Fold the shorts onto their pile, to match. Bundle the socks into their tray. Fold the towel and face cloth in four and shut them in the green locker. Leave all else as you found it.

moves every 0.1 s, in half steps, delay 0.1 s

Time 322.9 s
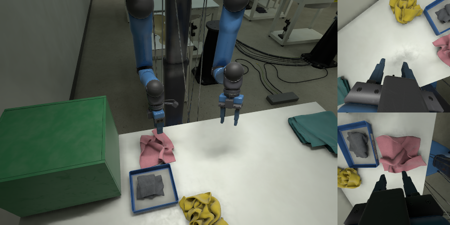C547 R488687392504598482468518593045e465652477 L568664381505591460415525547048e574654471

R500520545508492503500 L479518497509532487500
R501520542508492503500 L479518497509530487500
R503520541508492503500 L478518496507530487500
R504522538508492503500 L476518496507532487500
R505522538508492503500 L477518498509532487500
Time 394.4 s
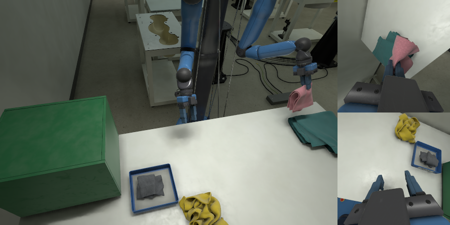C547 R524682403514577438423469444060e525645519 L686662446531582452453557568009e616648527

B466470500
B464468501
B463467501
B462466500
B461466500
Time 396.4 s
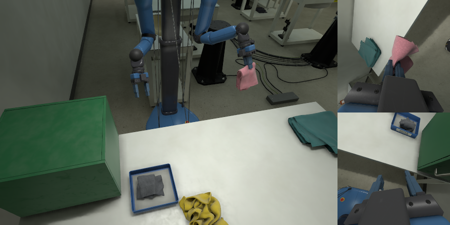C547 R463682446514577438423469444060e464645561 L625662490531582452453557568009e555648569

B500480500
B500475500
B499470500
B500466499
B500462499
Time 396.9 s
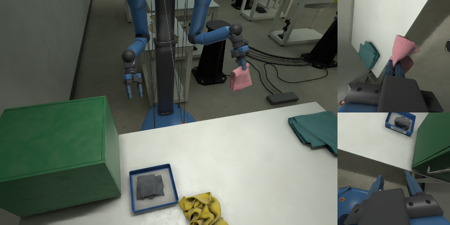C547 R447682443514577438423469444060e450645558 L609662487531582452453557568009e541648566

B500458500
L497498499 B499455500
B499452499
B500449499
B500446500
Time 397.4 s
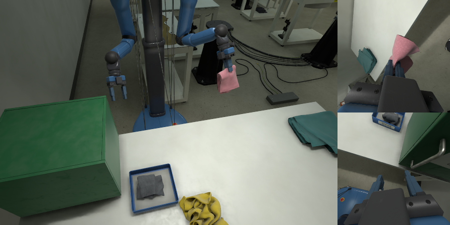C547 R422682438514577438423469445060e425645553 L584662481531582452454557568009e515648560

B499444500
B499443499
B500443499
B500442500
B499442500
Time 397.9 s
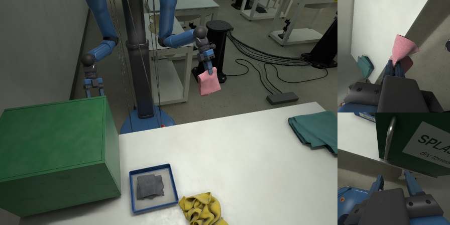C547 R391682431514577438423469445060e394645546 L553662474531582452454557568009e484648554

B499443499
B500445499
B500446499
B499449500
B499451500
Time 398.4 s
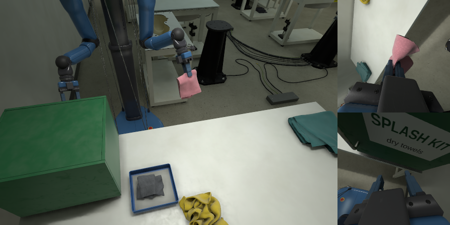C547 R363682425514577438422469445060e364645540 L525662468531582452454557568009e455648547

B500454499
B500457499
B499461500
B499465500
B500470500
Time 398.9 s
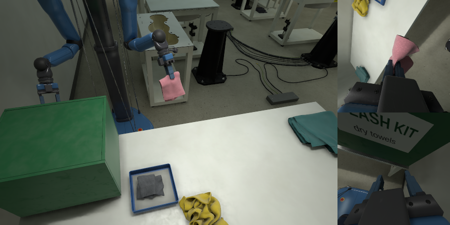C547 R339682420514577438422470445060e341645535 L501662463531582452454557568009e432648543

B500475500
B500480500
B500485499
B500490499
B500495500
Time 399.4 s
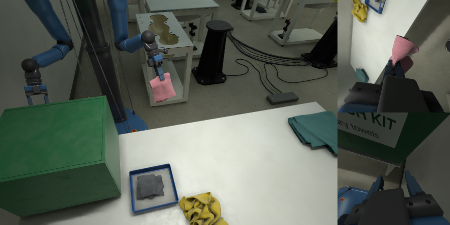C547 R327682418514577438422470445060e331645533 L490662460531582452454557568009e422648540

hold
hold
hold
hold
hold
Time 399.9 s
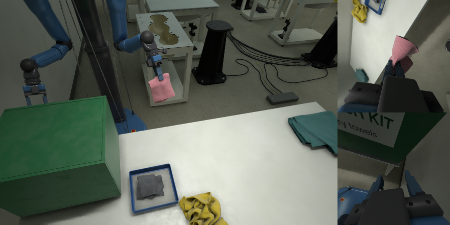C547 R328682418514577438422469445060e331645533 L490662460531582452454557568009e422648540

hold
hold
hold
hold
hold
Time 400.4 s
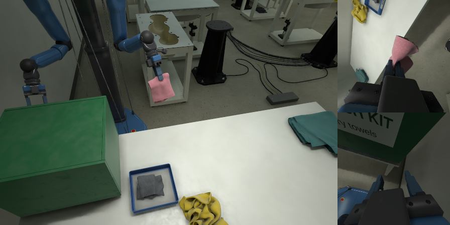C547 R327682418514577438422469445060e331645533 L490662460531582452454557568009e422648540

hold
B496500498
B486498492
B472496485
B459494478
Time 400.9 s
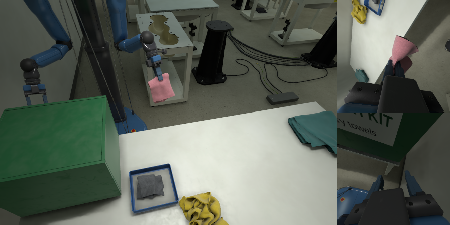C547 R324682421512577438421469446060e329645540 L488663461530583452455556569009e420648545

B449493473
B444493470
B443493469
B448493471
B456494476
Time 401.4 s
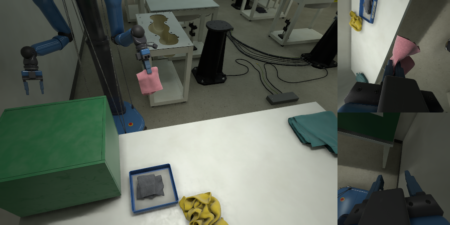C547 R302682458506577436416469455060e320645574 L468661479525582448463557573009e411648569

B468496482
B482498489
hold
hold
hold
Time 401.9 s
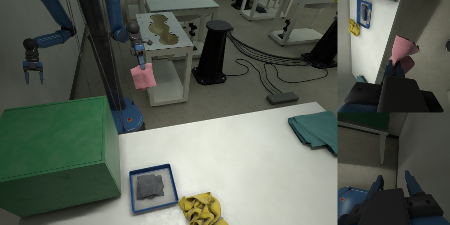C547 R295682472503577436414469459060e318645584 L462662486522582447466557575009e409648576

hold
hold
hold
hold
hold
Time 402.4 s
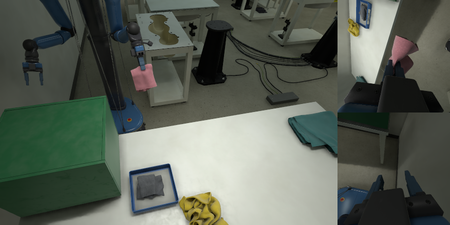C547 R295682472503577436414469459060e318645584 L462662486522582447466557575009e409648576

R500508496e500508500 L500510496e500508500
R500524496e500522500 L500524496e500522500
R500538500e500536500 L500536500e500536500
R501546502e501542502 L499546503e499542503
R499550503e501542502 L499550503e497542504
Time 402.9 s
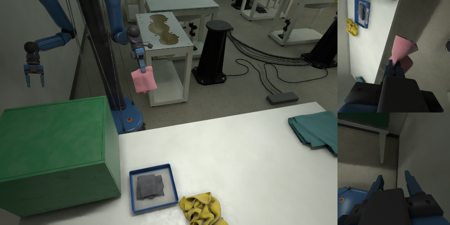C547 R295690471503577436414469459060e318652584 L462670485522582448466557575009e409655576

R498546501e500540500 L501544502e499540503
R500540500e500540500 L500538500e500540500
R502538499e500540500 L499538498e500540500
R500536500e500540500 L500536500e501540497
R500524500e499540498 L500526500e504540494
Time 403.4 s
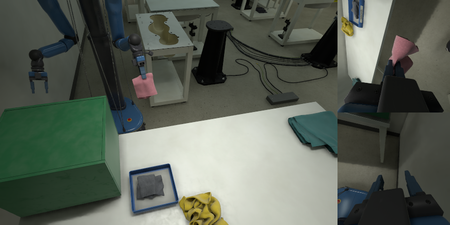C547 R295702471503577436414469459060e318663584 L462682485522582448466557575009e408666576

R500508500
hold
hold
hold
hold
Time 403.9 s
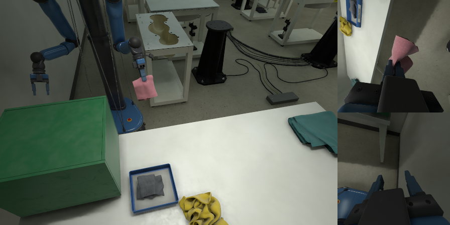C547 R295703471503577436414469459060e318666584 L462683485522582448466557575009e409669576

hold
hold
hold
hold
hold
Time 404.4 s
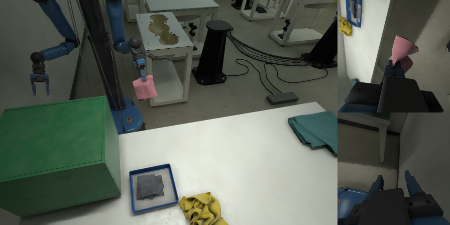C547 R295703471503577436414469459060e318666584 L462683485522582448466557575009e409669576

R525486492497498495500
R549472482496494491497
R560468477495492489500
R564470475494492487500
R566468471494492487500
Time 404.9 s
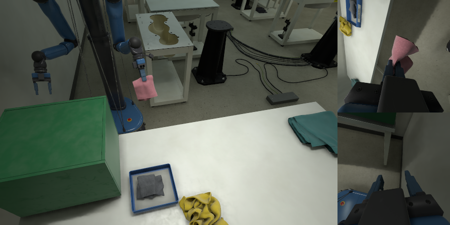C547 R307696467512574434414474456060e314667583 L462683485522582448466557575009e409669576

R569468472494490487494
R574468470491490487500
R580468467490490485500
R584470467492490484500
R588472465492488484495
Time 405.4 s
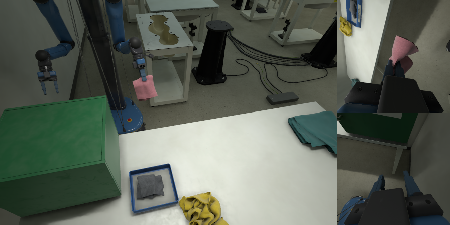C547 R326688459525567430415481451054e309669576 L462683485522582448466557575009e409669576

R593474462491488482500
R595476462490488480500
R597478461490488480500
R597480461491488482496
R596482459491486482500
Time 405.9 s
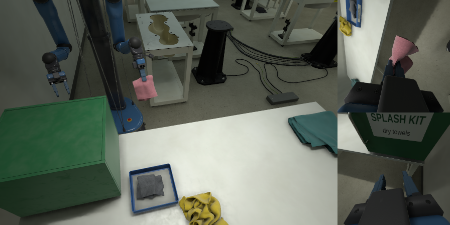C547 R355681447545554429419492442045e308670563 L462683485522582448466557575009e409669576

R594486460489486483500
R590488462489488483500
R589490462491490482496
R583494465492490484500
R578496468494492487500
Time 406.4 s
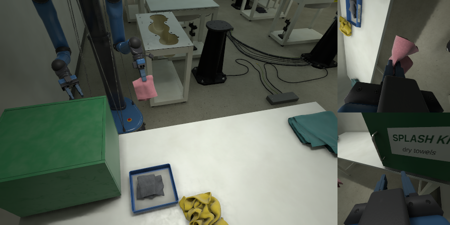C547 R378678438559541430424498435041e314670549 L462683485522582448466557575009e409669576

R571500467496494493500
R567506469498498496497
R562510471
R557512471
R554514473
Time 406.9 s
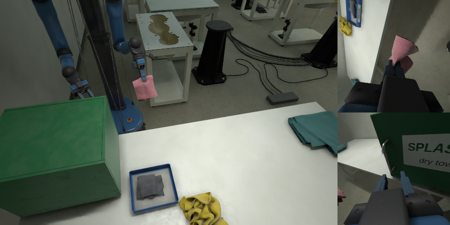C547 R399680428563536431426500432038e322667537 L462683485522582448466557575009e409669576

R548512476
R529508486
R509502496500500500497
R500498500500500500497
R498498501500500500497
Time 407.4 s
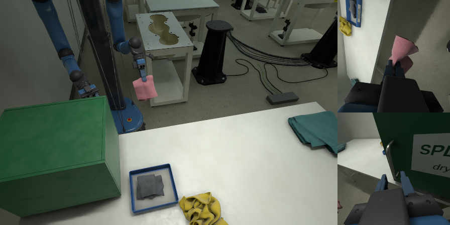C547 R406682425563536431426500433038e326665532 L462683485522582448466557575009e409669576

R498500501
hold
R500500500500500500497
R500500500500500500497
hold
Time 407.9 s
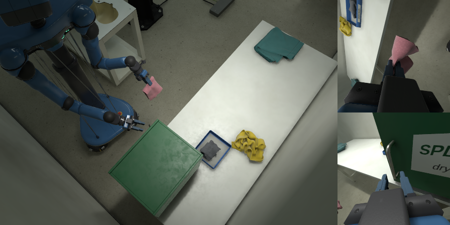C566 R443895396592536484483500402035e314878433 L451896478549582472428557539009e353882517

hold
R511504498
R525508497
R533512496500500500497
R538514495
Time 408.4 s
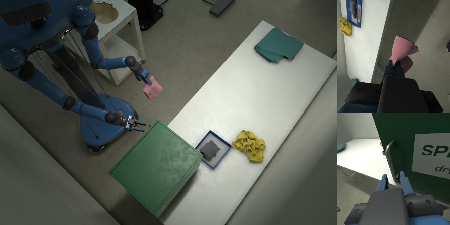C566 R448897395592536484483500402032e318876431 L450896478550582472428557539009e353882517

R540514495
R540514495498498502500
R534512494
R527510495500500500500
hold
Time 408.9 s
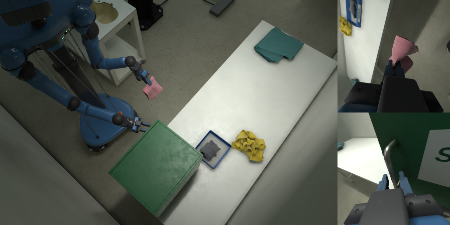C566 R458901394592536484483500401032e328871428 L450896478550582472428557539009e353882517

R502500500
R500498500
hold
R500500500500500500494
hold
hold
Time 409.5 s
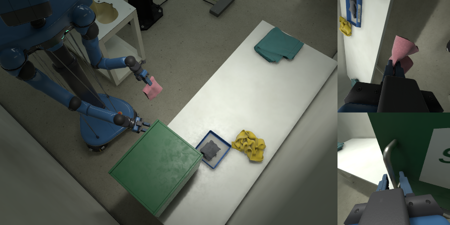C566 R458900394592536484483500401032e329871428 L450896478550582472428557539009e353882517

hold
hold
R498498500500500500494
hold
R500500500500500500494
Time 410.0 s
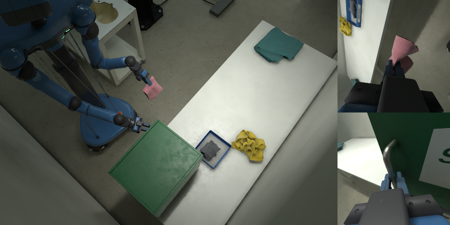C566 R458900394592536484483500401020e329871428 L450896478550582472428557539009e353882517

R500500500
R500500500500500500495
hold
hold
hold
R500500498500500500496
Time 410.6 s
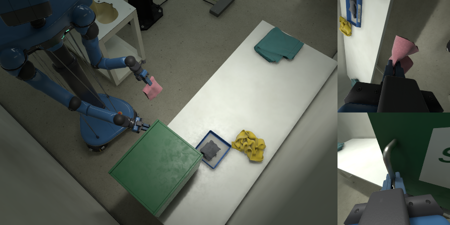C566 R458900394592536484483500401012e329871428 L450896478550582472428557539009e353882517

hold
hold
hold
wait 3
R500500500498500502500
R498500502
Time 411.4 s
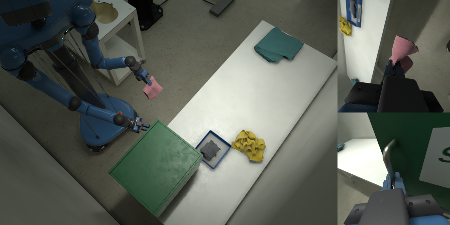C566 R458900394592536485483500401012e329871428 L450896478550582472428557539009e353882517

R495500503
R493500505
R488500508
R484500509498498502500
R482500511
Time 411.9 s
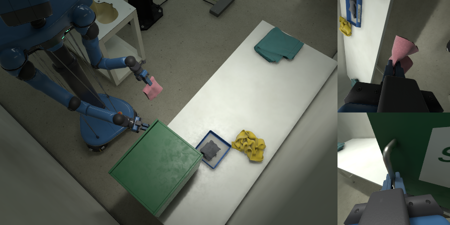C566 R456900395592536485484500401012e326872429 L451896478549582472428557539009e353882517

R479500512498498500500
R475500513498496500500
R471500515498496500500
R466500516498496500500
R460500517498496500500
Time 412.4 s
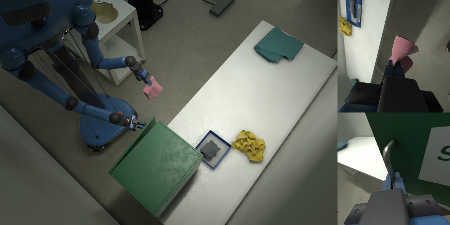C566 R448900400592537489488500401012e318876432 L451896478549582472428557539009e353882517

R454500517498494500500
R452500517498494500500
R450500517498496500500
R448500514498496500500
R445500512498494500500
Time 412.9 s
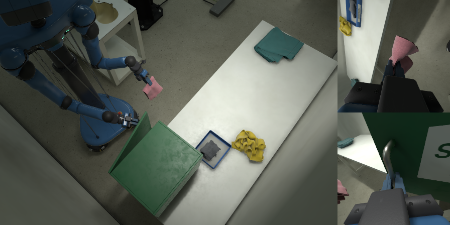C566 R436900405593537493493500400012e305881436 L451896478549582472428557539009e353882517

R441500511498492500500
R439500509498494498500
R440500505498496498500
R443500501498496500500
R445500499498494500500
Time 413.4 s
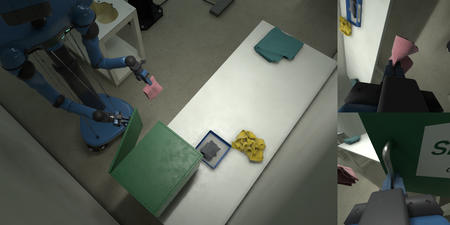C566 R420900410593537500500500400012e291883441 L451896478549582472428557539009e353882517

R452500497
R461500492498500500500
R477500491
R492500488
hold
